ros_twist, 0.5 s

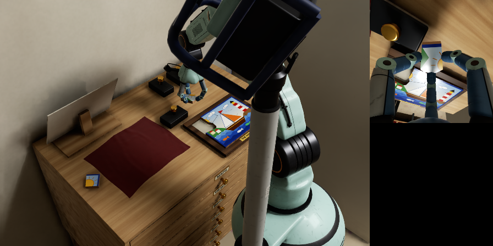R 491 -134 77, 0 0 -100, 2 -100 0, 38, tips 0 -26 147, 24 14 146, -23 13 146. Base. Camera -316 697 1027, 52 -51 -69, -70 -71 0

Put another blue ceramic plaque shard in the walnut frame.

twist: {linear: {x: -0.194, y: 0.047, z: -0.029}, angular: {x: 0.02, y: -0.01, z: 1.50}}
gripper: {position: 0.023}
thumb: {thumb_x: 0.000, thumb_y: 0.000, thumb_z: 0.000}
index: {index_x: 0.000, index_y: 0.000, index_z: 0.000}
middle: {middle_x: 0.000, middle_y: 0.000, middle_z: 0.000}
cmd_vel: {linear: {x: 0.000, y: 0.000}, angular: {z: 0.000}}
